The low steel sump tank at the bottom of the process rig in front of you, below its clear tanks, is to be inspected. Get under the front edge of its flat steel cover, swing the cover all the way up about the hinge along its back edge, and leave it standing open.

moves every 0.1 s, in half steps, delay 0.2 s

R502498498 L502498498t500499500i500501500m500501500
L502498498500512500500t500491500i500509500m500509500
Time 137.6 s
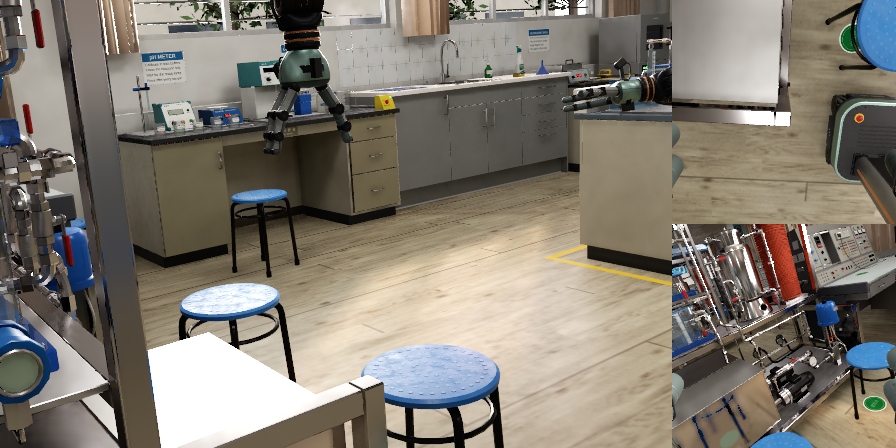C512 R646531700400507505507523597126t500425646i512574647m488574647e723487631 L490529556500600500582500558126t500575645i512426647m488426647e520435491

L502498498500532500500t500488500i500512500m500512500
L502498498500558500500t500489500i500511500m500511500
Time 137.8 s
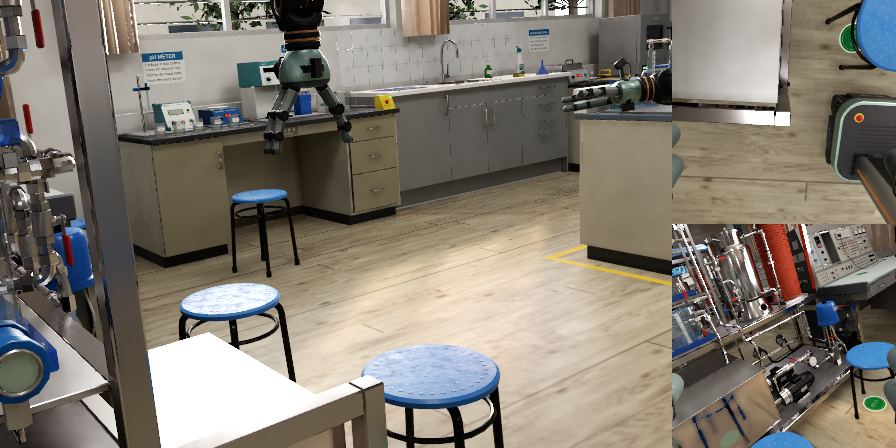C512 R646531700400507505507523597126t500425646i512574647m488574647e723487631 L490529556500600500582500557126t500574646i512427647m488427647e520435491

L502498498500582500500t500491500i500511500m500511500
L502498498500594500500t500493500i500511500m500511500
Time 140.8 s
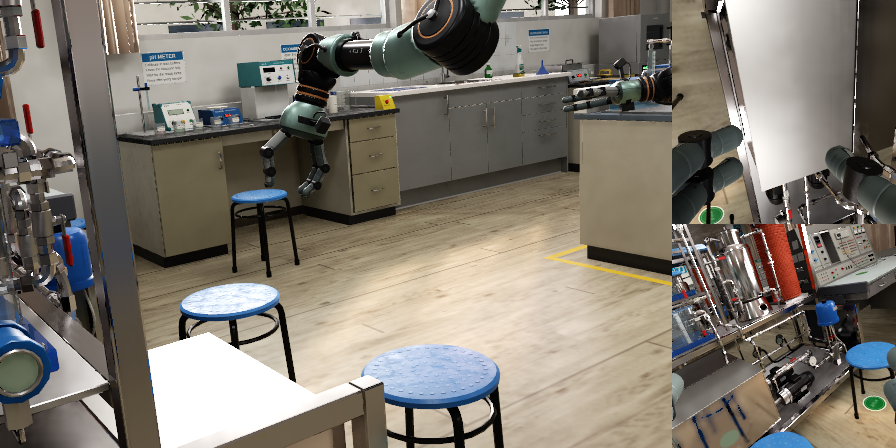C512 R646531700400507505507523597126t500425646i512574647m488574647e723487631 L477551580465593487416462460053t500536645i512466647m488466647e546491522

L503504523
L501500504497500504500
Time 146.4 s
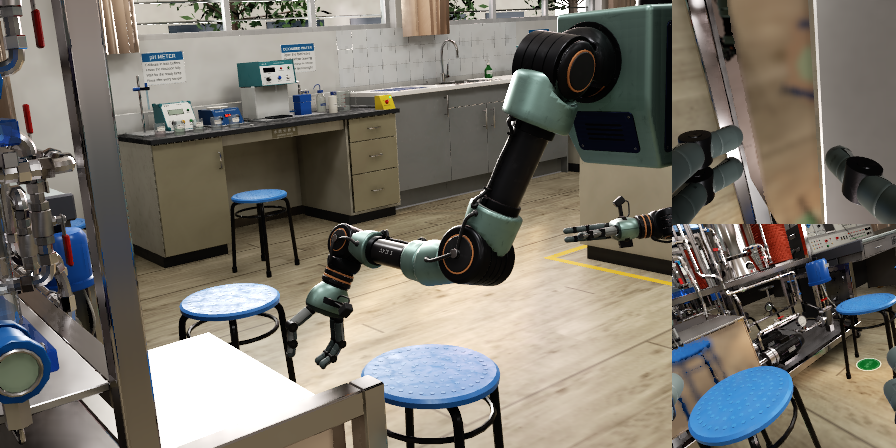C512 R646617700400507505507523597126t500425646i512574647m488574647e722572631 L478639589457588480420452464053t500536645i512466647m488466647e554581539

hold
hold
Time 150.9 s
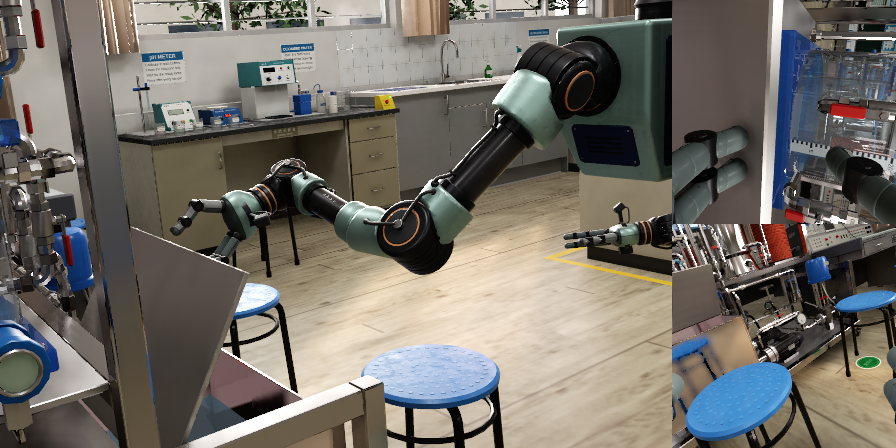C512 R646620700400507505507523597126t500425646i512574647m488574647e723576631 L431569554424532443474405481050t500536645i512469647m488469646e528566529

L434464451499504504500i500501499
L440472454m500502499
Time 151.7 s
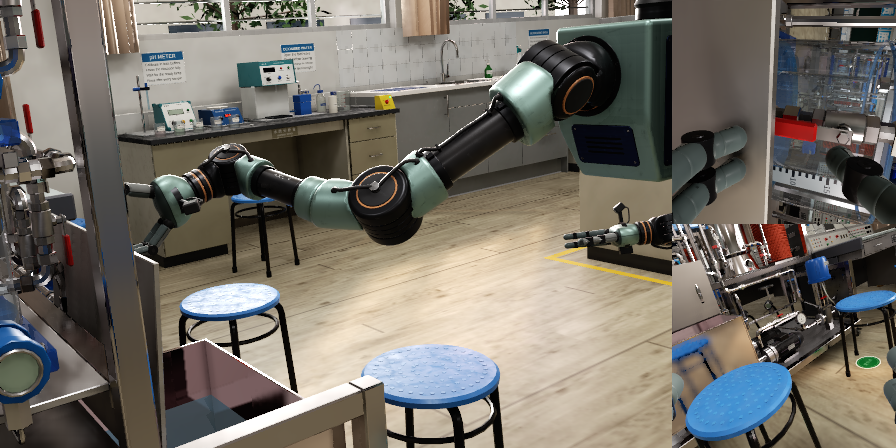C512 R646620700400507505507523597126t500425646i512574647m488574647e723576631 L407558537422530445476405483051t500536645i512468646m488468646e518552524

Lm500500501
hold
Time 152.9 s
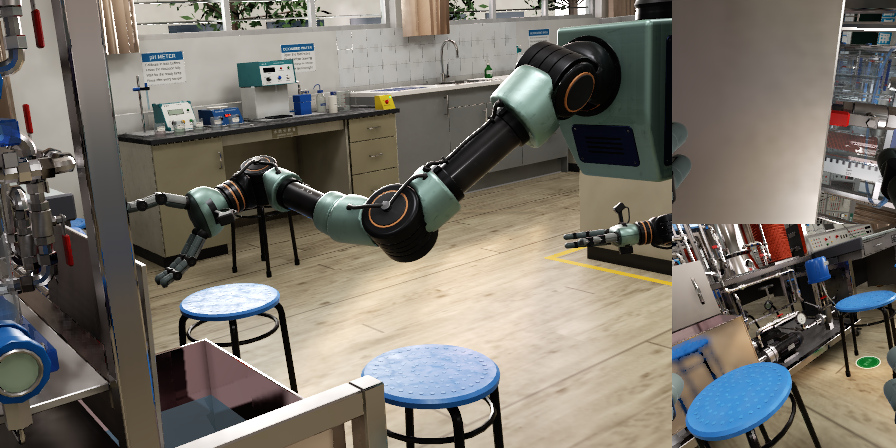C512 R646620700400507505507523597126t500425646i512574647m488574647e723576631 L422567547422530445476405482125t500573646i512430647m488430647e523560525

L567530545i500498500
L548522533500498498500
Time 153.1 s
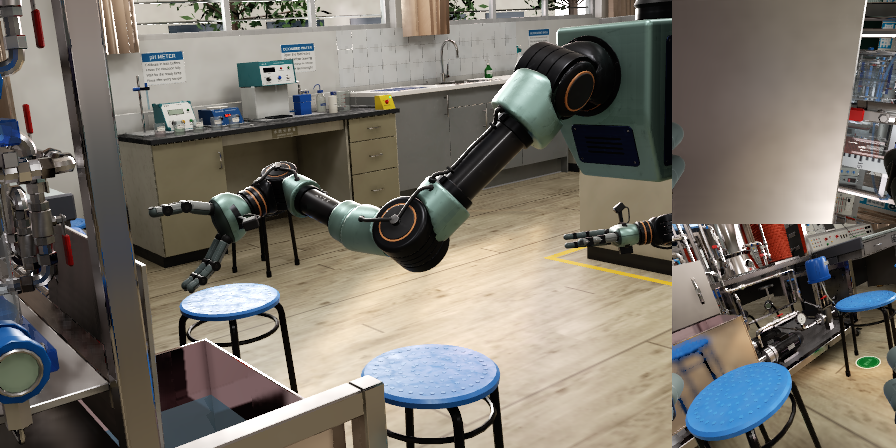C512 R646620700400507505507523597126t500425646i512574647m488574647e723576631 L431572553424531443475405481126t500575646i512427647m488426646e527566528

L534516521500498498500
L517506510
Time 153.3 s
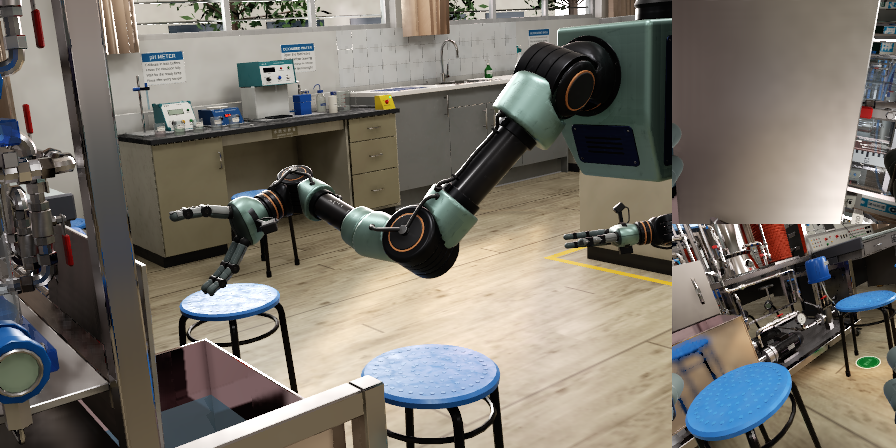C512 R646620700400507505507523597126t500425646i512574647m488574647e723576631 L437575558424532443475405480126t500575646i512426646m488426646e531570531

hold
hold
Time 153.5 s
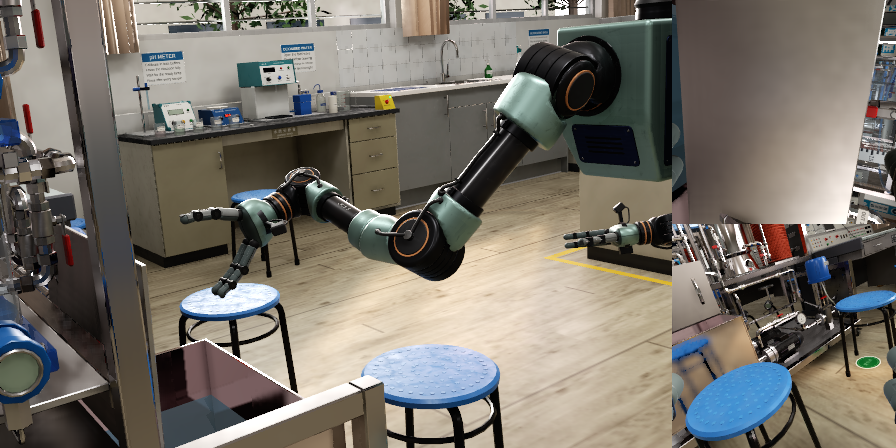C512 R646620700400507505507523597126t500425646i512574647m488574647e723576631 L440576560425532442475405480126t500575646i512426647m488426646e533572533

hold
hold
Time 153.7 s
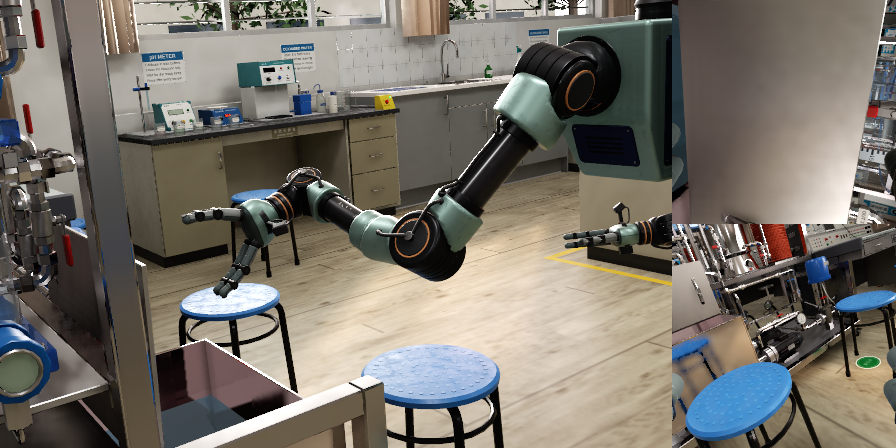C512 R646620700400507505507523597126t500425646i512574647m488574647e723576631 L440576560425532442475405480126t500575646i512426647m488426646e534573534

hold
hold
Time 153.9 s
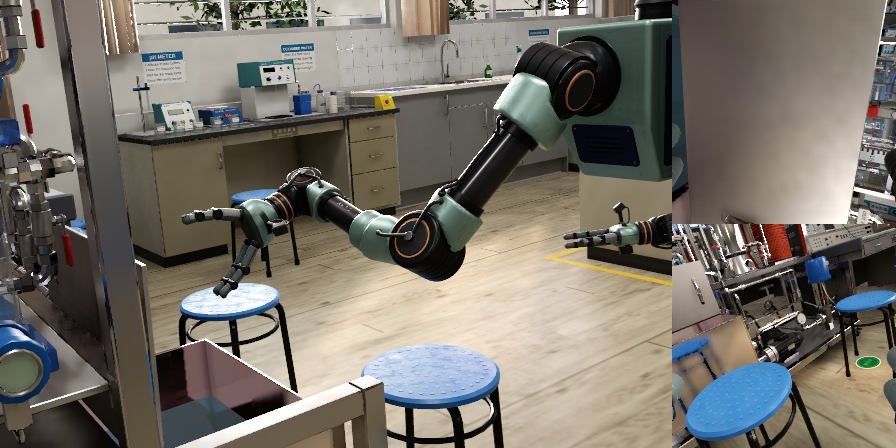C512 R646620700400507505507523597126t500425646i512574647m488574647e723576631 L440576560425532442475405480126t500575646i512426647m488426646e534573534

hold
hold
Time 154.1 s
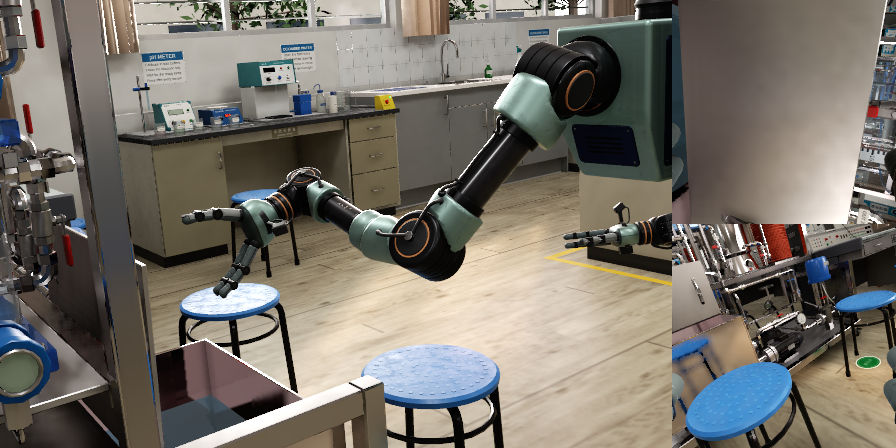C512 R646620700400507505507523597126t500425646i512574647m488574647e723576631 L440576560425532442475405480126t500575646i512426647m488426646e534573534

hold
hold
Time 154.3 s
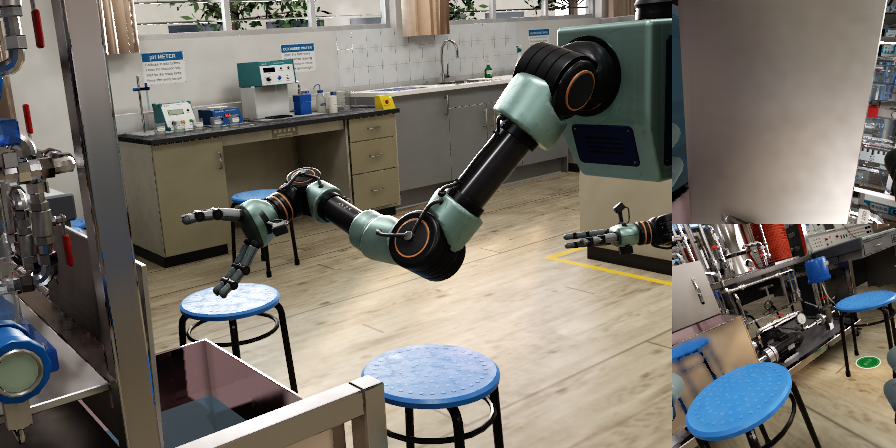C512 R646620700400507505507523597126t500425646i512574647m488574647e723576631 L440576560425532442475405480126t500575646i512426647m488426646e534573534

done
